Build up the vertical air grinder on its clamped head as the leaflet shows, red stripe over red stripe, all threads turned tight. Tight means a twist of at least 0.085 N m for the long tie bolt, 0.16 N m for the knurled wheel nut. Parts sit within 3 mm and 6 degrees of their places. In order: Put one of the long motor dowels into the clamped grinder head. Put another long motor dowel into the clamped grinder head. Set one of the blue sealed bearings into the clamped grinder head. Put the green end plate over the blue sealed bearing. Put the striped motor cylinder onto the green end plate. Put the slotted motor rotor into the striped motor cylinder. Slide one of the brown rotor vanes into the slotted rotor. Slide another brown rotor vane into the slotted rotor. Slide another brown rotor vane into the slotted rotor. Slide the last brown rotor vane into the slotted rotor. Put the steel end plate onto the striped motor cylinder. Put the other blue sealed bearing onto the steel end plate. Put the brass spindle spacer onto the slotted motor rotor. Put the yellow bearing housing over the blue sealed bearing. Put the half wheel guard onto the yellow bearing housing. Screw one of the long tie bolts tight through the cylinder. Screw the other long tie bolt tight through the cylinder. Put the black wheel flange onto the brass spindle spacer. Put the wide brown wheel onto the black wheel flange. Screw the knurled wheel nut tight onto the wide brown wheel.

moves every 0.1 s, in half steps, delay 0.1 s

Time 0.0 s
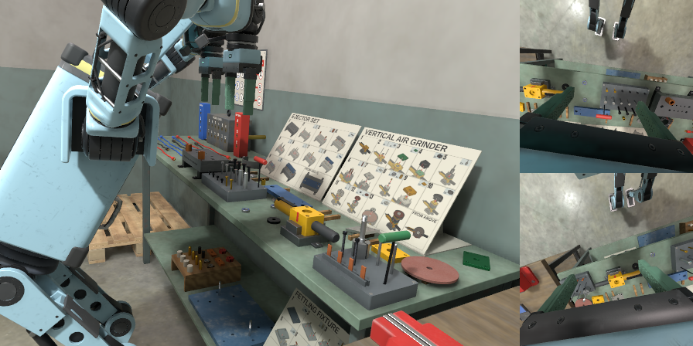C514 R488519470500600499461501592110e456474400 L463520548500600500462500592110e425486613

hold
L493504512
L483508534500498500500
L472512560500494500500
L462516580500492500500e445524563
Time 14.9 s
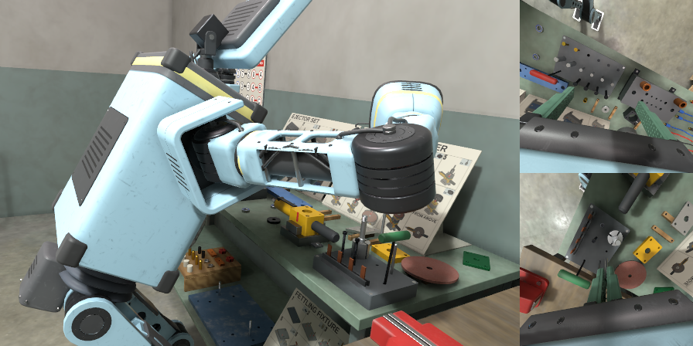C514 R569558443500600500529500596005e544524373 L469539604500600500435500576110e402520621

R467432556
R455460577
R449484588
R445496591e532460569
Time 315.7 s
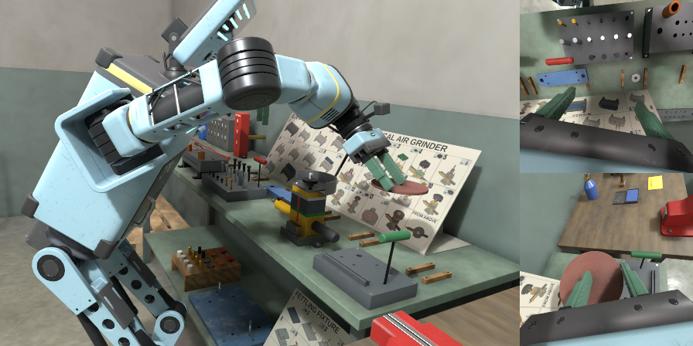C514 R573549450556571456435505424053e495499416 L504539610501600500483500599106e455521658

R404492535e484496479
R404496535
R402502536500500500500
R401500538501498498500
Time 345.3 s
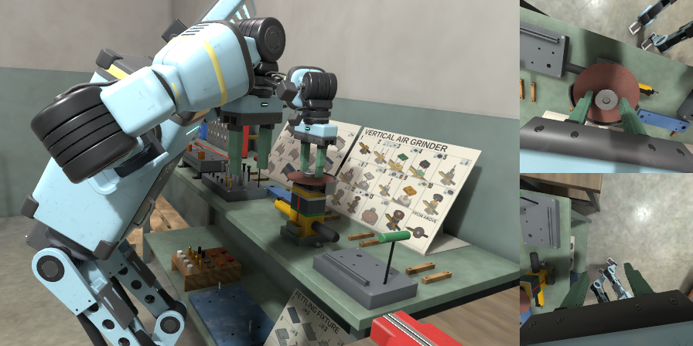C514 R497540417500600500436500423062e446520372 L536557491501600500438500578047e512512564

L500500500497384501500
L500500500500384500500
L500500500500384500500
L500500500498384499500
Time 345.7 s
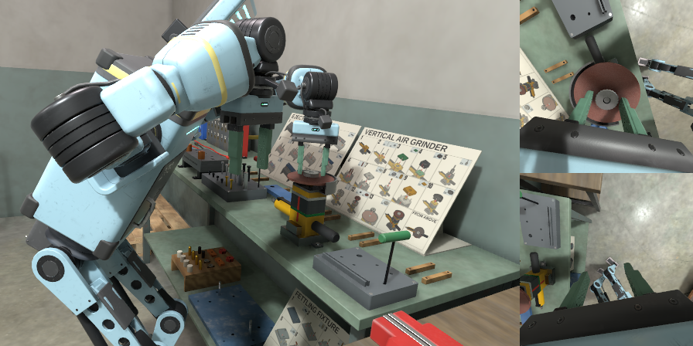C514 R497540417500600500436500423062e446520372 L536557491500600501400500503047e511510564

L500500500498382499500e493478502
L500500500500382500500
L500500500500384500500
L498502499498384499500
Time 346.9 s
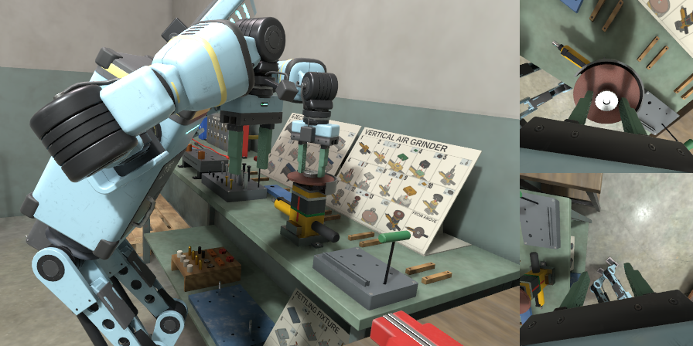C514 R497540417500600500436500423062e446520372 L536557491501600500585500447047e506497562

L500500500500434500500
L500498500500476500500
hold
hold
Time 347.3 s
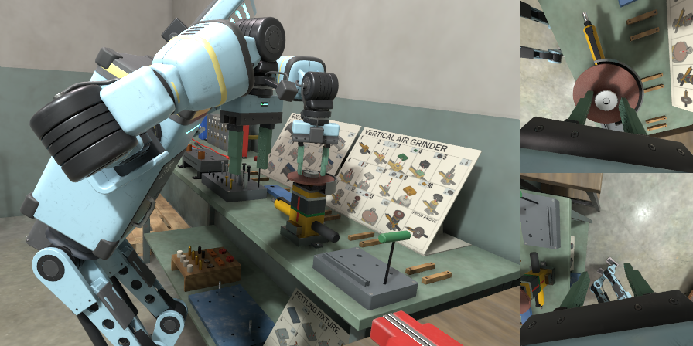C514 R497540417500600500436500423062e446520372 L536557491501600501600499496047e504494561

L500500500500548500460
L500500500502596501460
L500502500502616501460
L500500500500612500500
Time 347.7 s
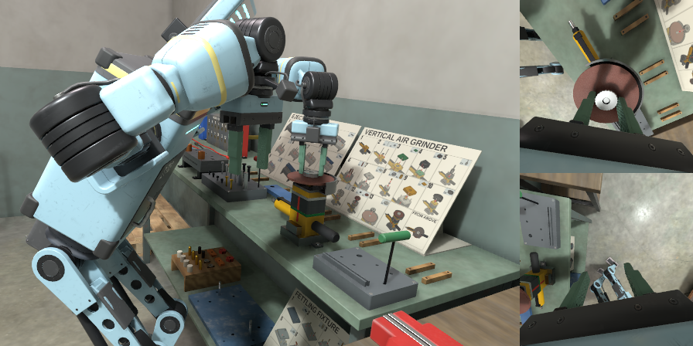C514 R497540417500600500436500423062e446520372 L536557491501600500593499463039e505496562

L499500502500584500500
L499500502502556501500
L500500500502542501500
L500500500502538501500
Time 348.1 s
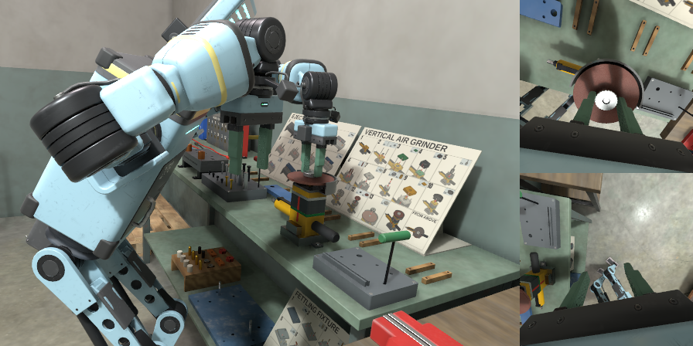C514 R497540417500600500436500423062e446520372 L536557491501600500552499414038e508500564

L499500502502538501500
L499500502502544501500
L499500502502570501500
L499500502502598501500e505510498
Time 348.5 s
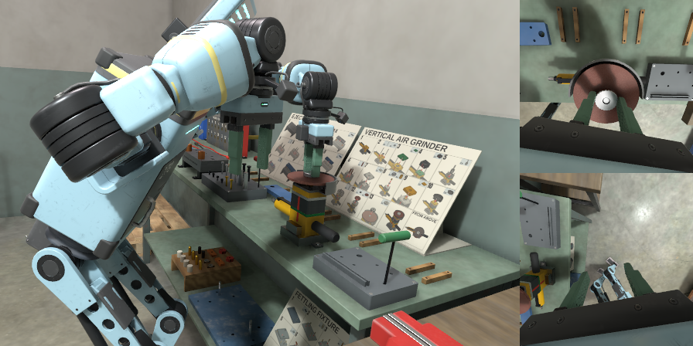C514 R497540417500600500436500423062e446520372 L536557491501600500524499403038e508502564

L499500502504614501500
L499500502504616499500
L500500500503616499500
L500500500503612499500
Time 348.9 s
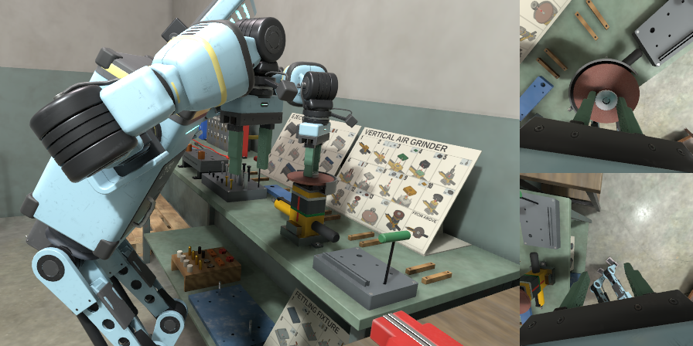C514 R497540417500600500436500423062e446520372 L536557491500600500447500415038e510505564

L502500501503584499500
L500500500500496500500
hold
hold
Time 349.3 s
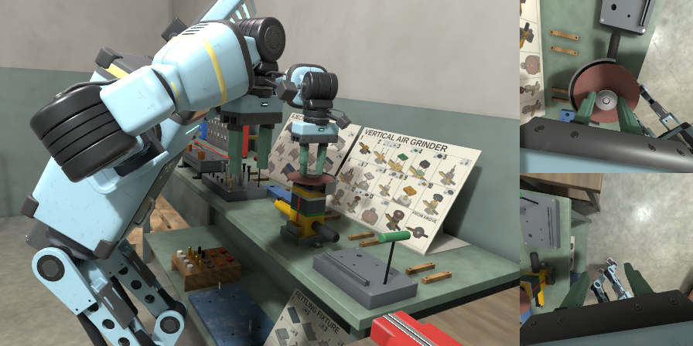C514 R497540417500600500436500423062e446520372 L536557491500600500415500448038e511508564

hold
hold
L500500500500510500500
L500500500500518500500
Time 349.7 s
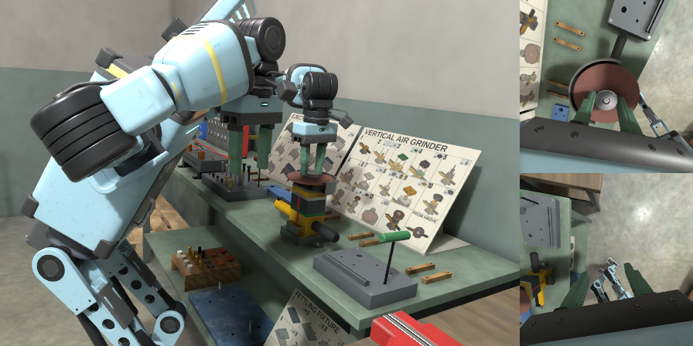C514 R497540417500600500436500423062e446520372 L536557491500600500418500443038e511507564

L500500500500522500500
L500500500500524500500
L500500500500524500500
L500500500500522500500
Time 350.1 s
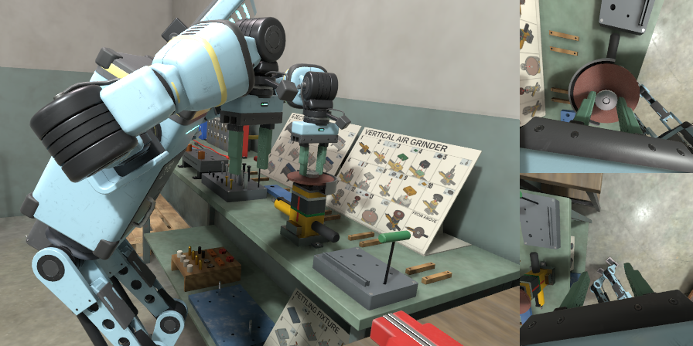C514 R497540417500600500436500423062e446520372 L536557491500600500409500458038e511508564

L500500500500514500500
hold
hold
L500500500500512500500
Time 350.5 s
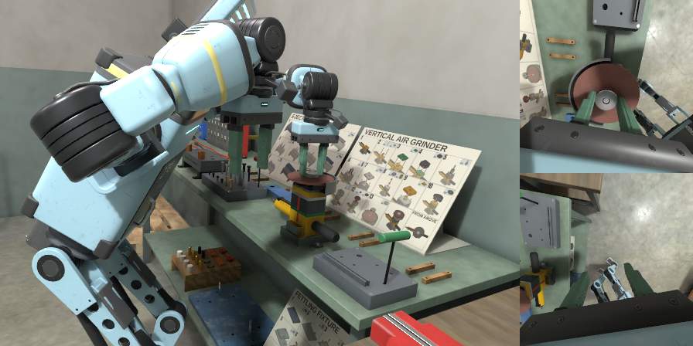C514 R497540417500600500436500423062e446520372 L536557491500600500406500466038e511509564

L500500500500524500500
L500500500500530500500
L500500500501530498500
L500500500501530498500
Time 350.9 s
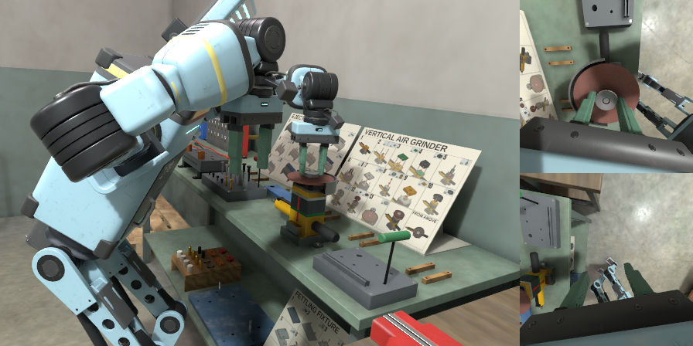C514 R497540417500600500436500423062e446520372 L536557491500600500402500483038e511509564

L500500500500528500500
L500500500500518500500
hold
hold
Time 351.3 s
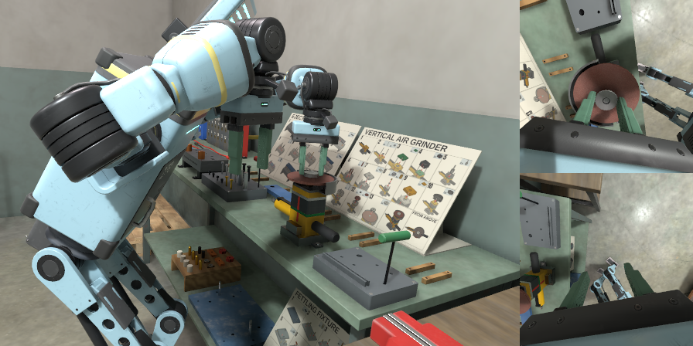C514 R497540417500600500436500423062e446520372 L536557491500600500400500499038e511510564

L500500500500512500500
L500500500500526500500
L500500500500530500500
L500500500500530500500
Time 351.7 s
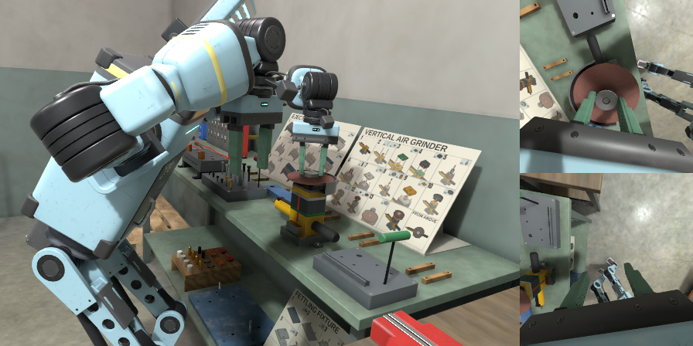C514 R497540417500600500436500423062e446520372 L536557491500600500401500511038e512510564

L500500500500532500500
L500500500500530500500
L500500500500518500500
hold
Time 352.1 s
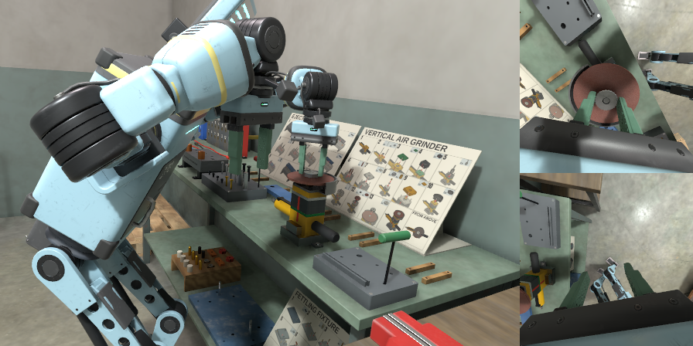C514 R497540417500600500436500423062e446520372 L536557491500600500405500532038e512511564

hold
L500500500500452500510
L500500500500404500509e494480500
L500500500498386499500
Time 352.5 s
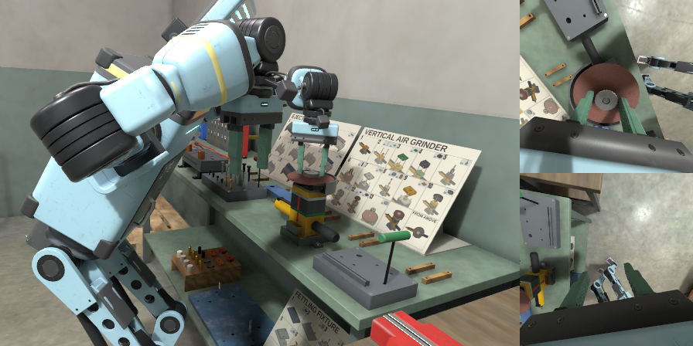C514 R497540417500600500436500423062e446520372 L536557491500600500400500510048e512511564

L500500500498384499500
L500500500500384500500
L500500500500384500500
L500500500500384500500
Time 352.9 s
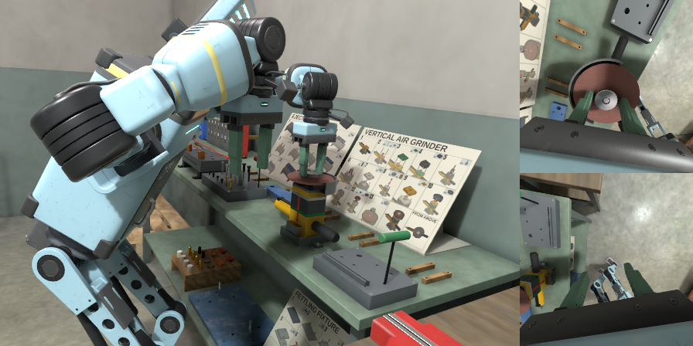C514 R497540417500600500436500423062e446520372 L536557491500600500428500431047e511507564

L500500500500384500500
L500500500500384500500
L500500500498386499500
L500500500498386499500e489474496
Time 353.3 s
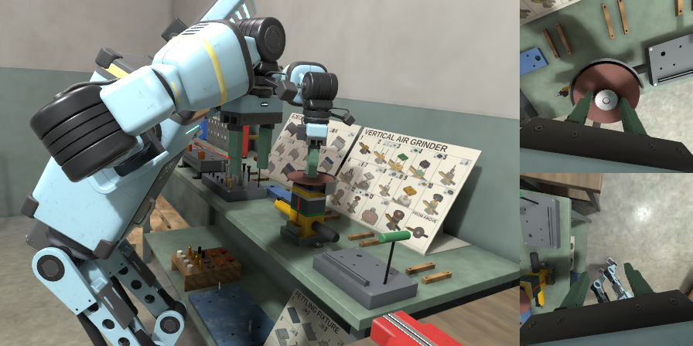C514 R497540417500600500436500423062e446520372 L536557491500600500506500400047e509504564

L500500500500384500500
L498500499500384500500
L500500500500384500500
L499500502500384500500
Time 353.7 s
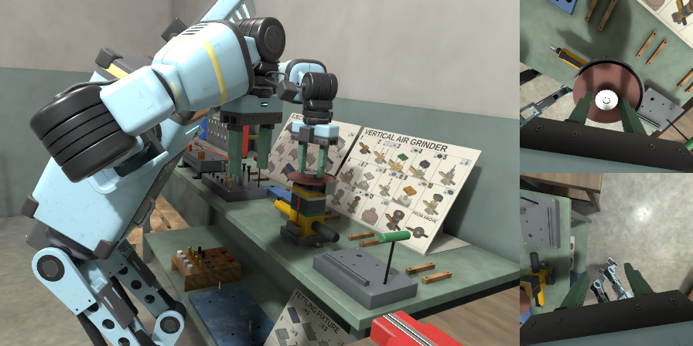C514 R497540417500600500436500423062e446520372 L536557491501600500580499440047e507499563

L500500500497392501500
L500500500500432500500
L500500500500476500500
L500500500
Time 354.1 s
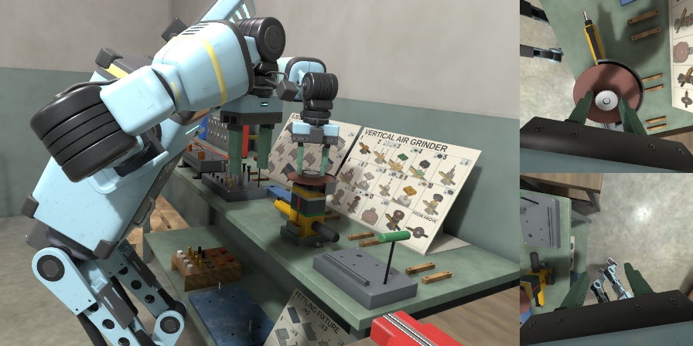C514 R497540417500600500436500423062e446520372 L536557491501600500600499498047e505495562

hold
L500500500500504500460
L500500500500528500460
L500500500500556500460
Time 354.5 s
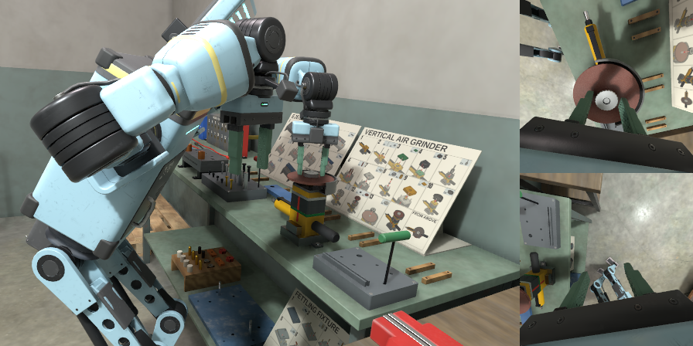C514 R497540417500600500436500423062e446520372 L536557491501600500600499495040e505495562

L500500500500568500490
L500500500500568500490
L500500500500568500490
L500500500500566500500
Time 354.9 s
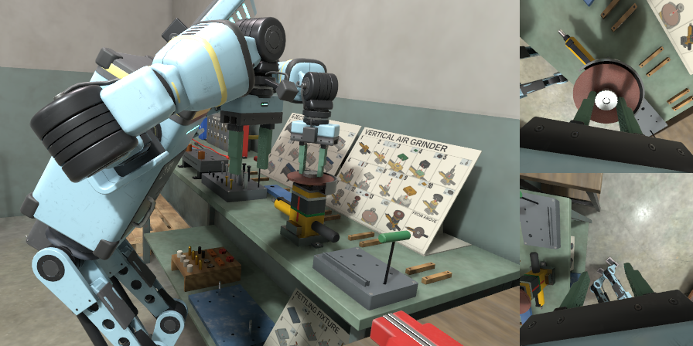C514 R497540417500600500436500423062e446520372 L536557491500600500585499448038e506498563

L500500500500550500500
L500500500500532500500
L500500500500524500500
L500500500500524500500
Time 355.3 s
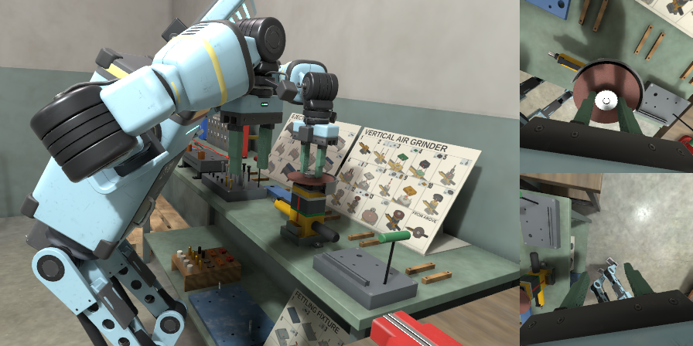C514 R497540417500600500436500423062e446520372 L536557491500600500563500423038e508500564

L500500500500524500500
L500500500501526498500
L500500500501540498500
L498500499500558500500
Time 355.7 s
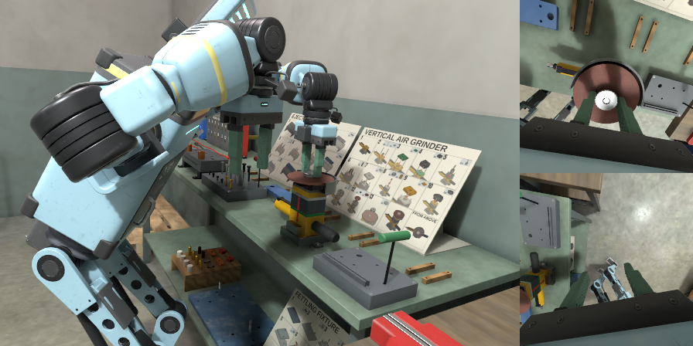C514 R497540417500600500436500423062e446520372 L536557491501600500546500411038e508501564

L500500500500568500500
L500500500500568500500
L500500500500568500500e503504499
L500500500500568500500
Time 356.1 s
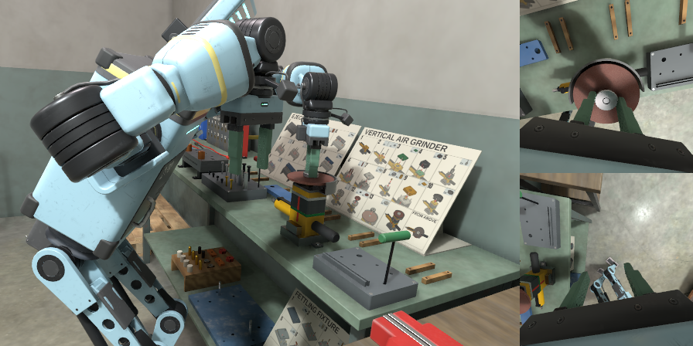C514 R497540417500600500436500423062e446520372 L536557491501600500499500400038e509504564

L500498500500570500500
L500498500500570500500
L500498500500568500500
L500498500500568500500
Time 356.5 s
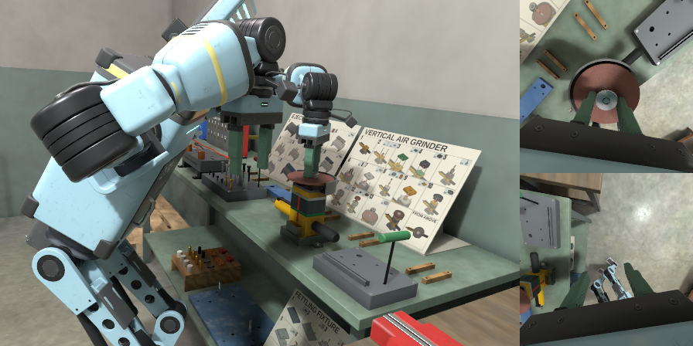C514 R497540417500600500436500423062e446520372 L536557491500600500449500414038e510505564

L500498500502568501500
L500498500501570498500
L500498500501570498500
L500498500500568500500
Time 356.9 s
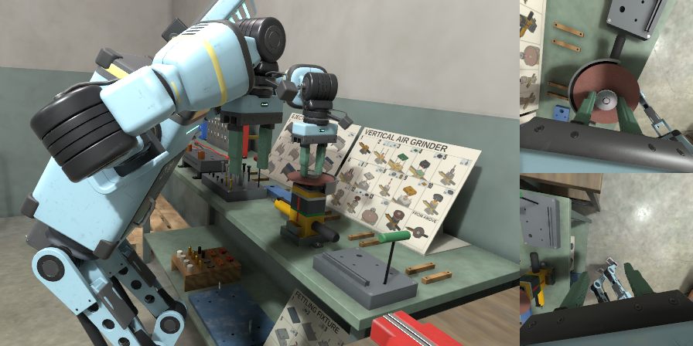C514 R497540417500600500436500423062e446520372 L536557491501600500413500450038e511508565

L500498500502568501500
L500498500500570500500
L500498500500570500500
L500498500500566500500
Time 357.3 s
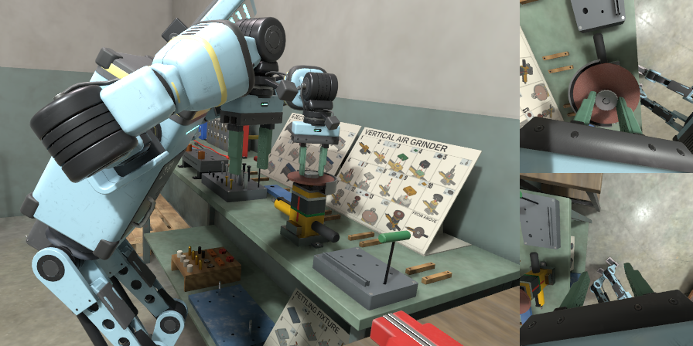C514 R497540417500600500436500423062e446520372 L536557491500600500400500500038e512510564

L500498500500548500500
L500498500501532498500
L500498500501524498500
L500498500500522500500
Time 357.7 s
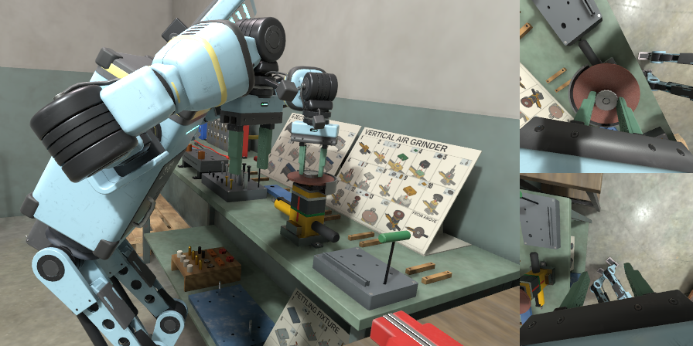C514 R497540417500600500436500423062e446520372 L536557491500600500405500532038e512512564

L500498500500522500500
L500498500500526500500
L500498500500542500500
L500498500500560500500
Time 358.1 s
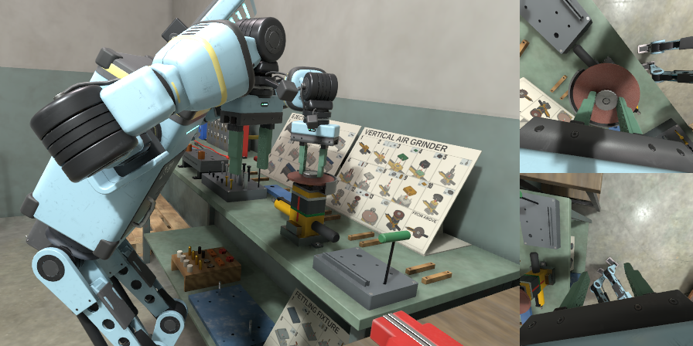C514 R497540417500600500436500423062e446520372 L536557491500600500414500550038e512512564

L500498500500568500500
L500498500501568498500e499498502
L500498500501568498500
L500498500500566500500
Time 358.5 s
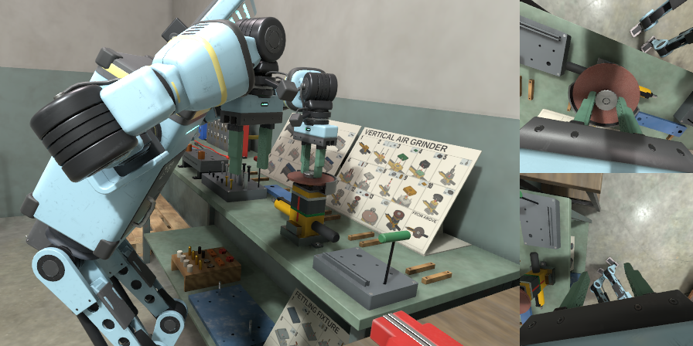C514 R497540417500600500436500423062e446520372 L536557491501600500448500585038e512513564

L500498500500550500500
L500498500500532500500
L500498500500524500500
L500498500500524500500
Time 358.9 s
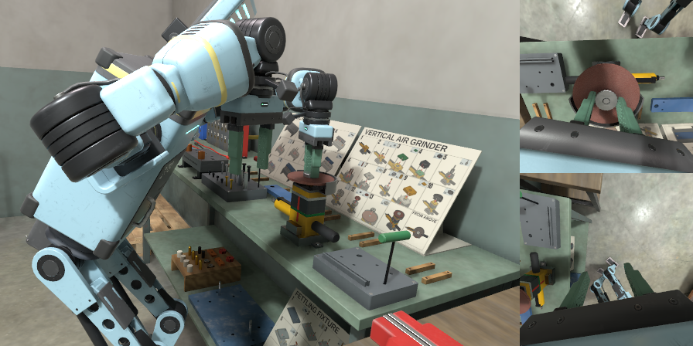C514 R497540417500600500436500423062e446520372 L536557491500600500479500598038e513514564

L500498500500524500500
L500498500500526500500
L500496500500542500500
L500496500500556500500
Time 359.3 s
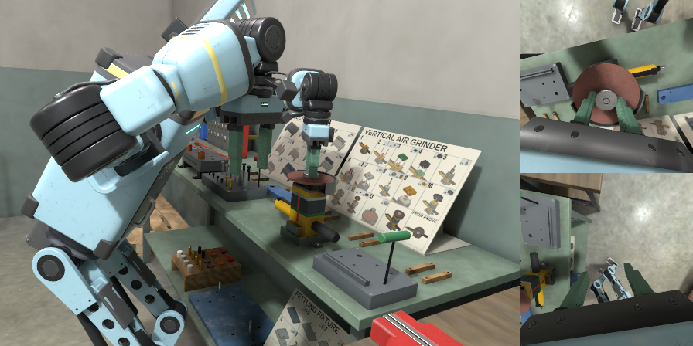C514 R497540417500600500436500423062e446520372 L536557491500600500499500600038e513515564

L500500500500488500500
hold
hold
hold
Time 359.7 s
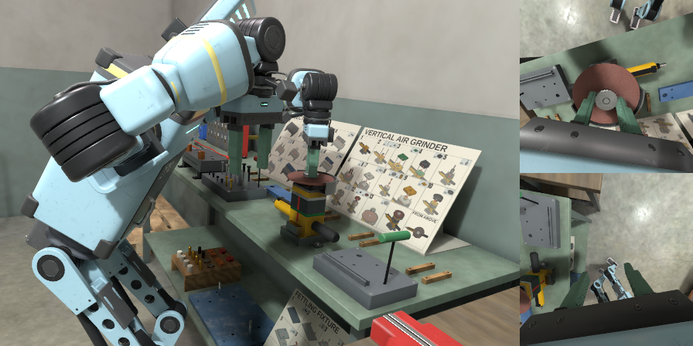C514 R497540417500600500436500423062e446520372 L536557491500600500500500600038e513515564

hold
L500500500500512500500
L500500500500524500500
L500500500500530500500
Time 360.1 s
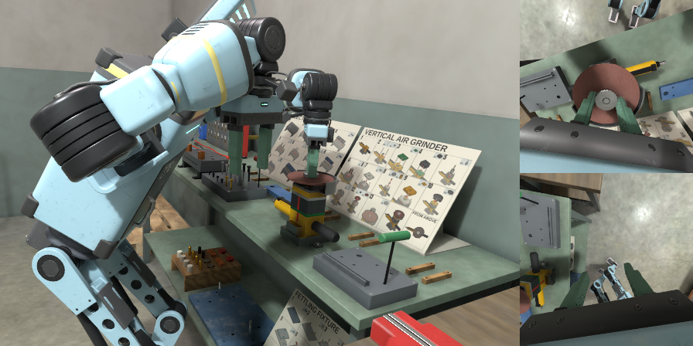C514 R497540417500600500436500423062e446520372 L536557491500600500506500600038e513515564

L500500500500532500500
L500500500500532500500
L500500500500530500500
L500500500500520500500
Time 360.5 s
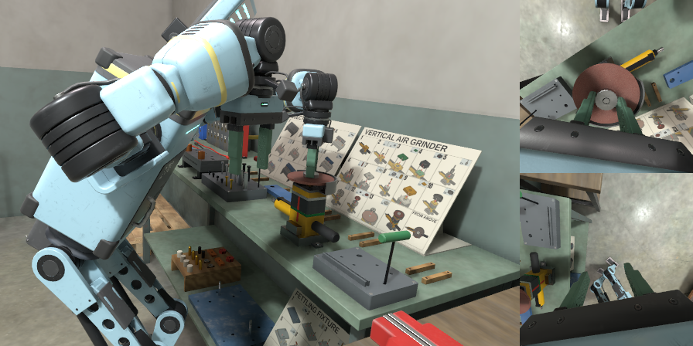C514 R497540417500600500436500423062e446520372 L536557491500600500528500596038e513516564

hold
hold
L500500500500488500500
L500500500500476500500
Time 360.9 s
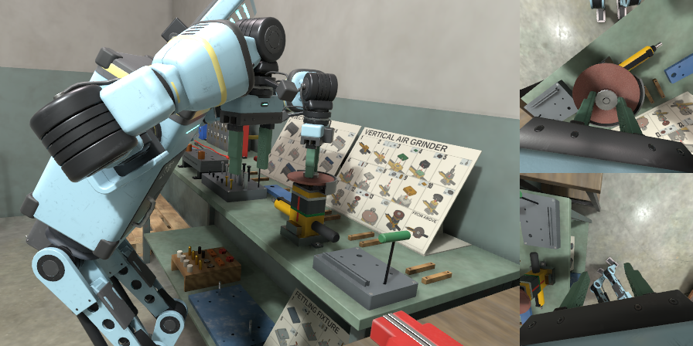C514 R497540417500600500436500423062e446520372 L536557491500600500532500595038e513516564

L500500500500482500500
hold
hold
L500500500500500500510
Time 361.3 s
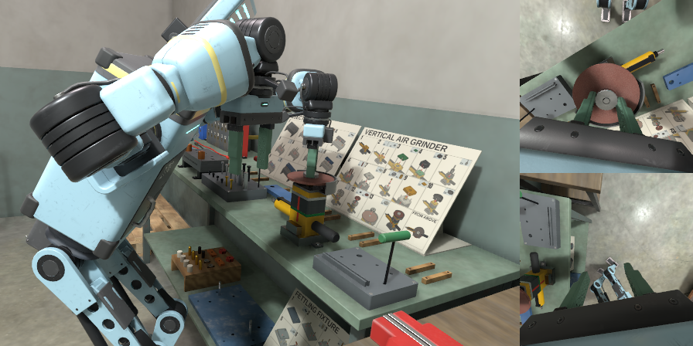C514 R497540417500600500436500423062e446520372 L536557491500600500522500597038e513516564

hold
hold
hold
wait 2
L499478502
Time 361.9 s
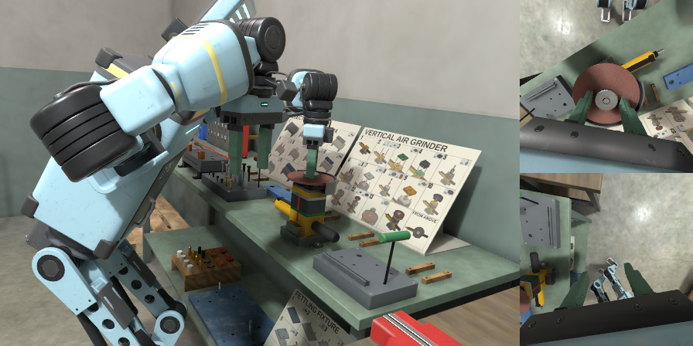C514 R497540417500600500436500423062e446520372 L536557491500600500522500597048e513516564

L495456507500500500516
L484446522
L472450543500500500534e496464545
L460456562e492452567
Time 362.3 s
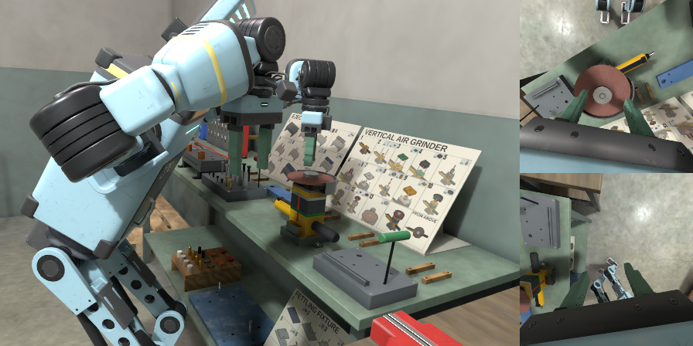C514 R497540417500600500436500423062e446520372 L533549494500600500522500597071e512512566

L453464570500500500525e490460579
L452470568
L457476559501500503510
L469482544
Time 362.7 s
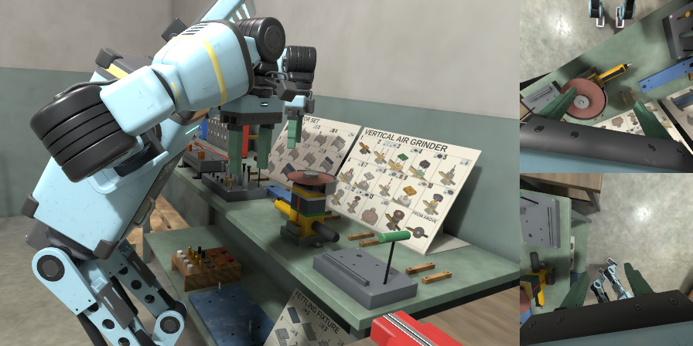C514 R497540418500600500436500423062e446520372 L524541509501600499522500597109e511504582

L481488529
L491494514
L497498503500500500500
hold
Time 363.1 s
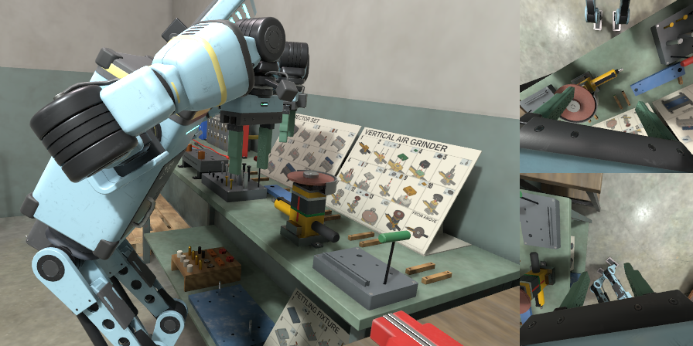C514 R497540417500600500436500423062e446520372 L520539514500600500522500597110e510503589

hold
hold
hold
hold
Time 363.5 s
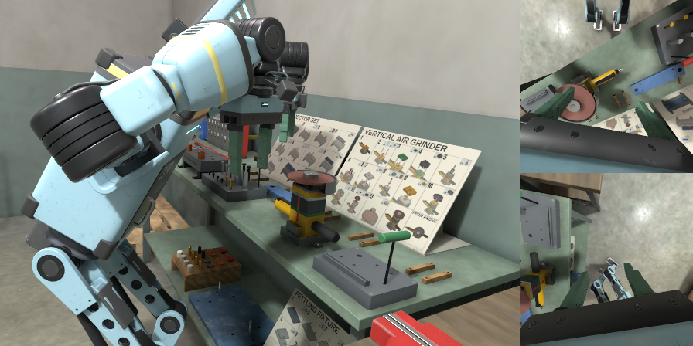C514 R497540417500600500436500423062e446520372 L520539514500600500522500597110e510503589

hold
hold
hold
hold
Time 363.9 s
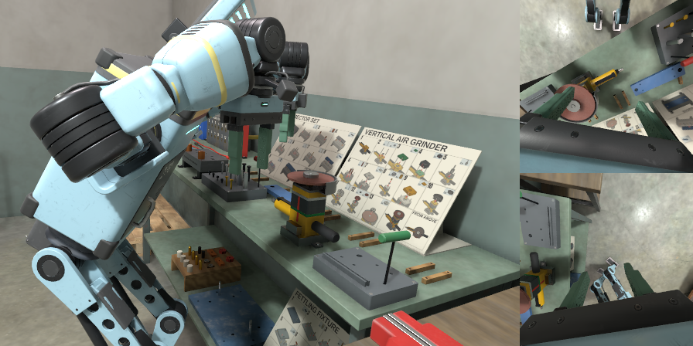C514 R497540417500600500436500423062e446520372 L520539514500600500522500597110e510503589

done
